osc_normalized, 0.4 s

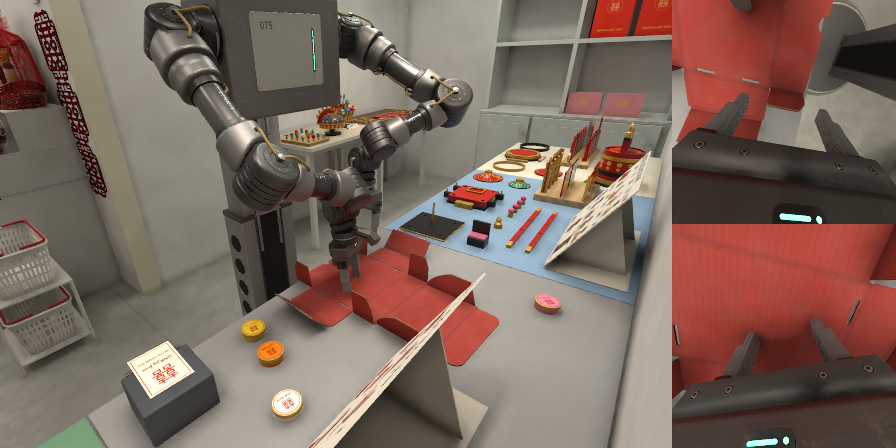R 347 -26 17, 13 2 -99, 42 -91 3, 70. L 251 121 92, 0 -9 -100, -100 1 0, 90. Base. Camera 918 -626 577, -65 63 -43, 71 71 -4

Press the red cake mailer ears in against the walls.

[0.000, 0.000, 0.000, 0.000, 0.000, 0.000, -0.28, 0.007, 0.006, -0.215, 0.000, 0.000, 0.000, -0.63, 0.000, 0.000, 0.000]
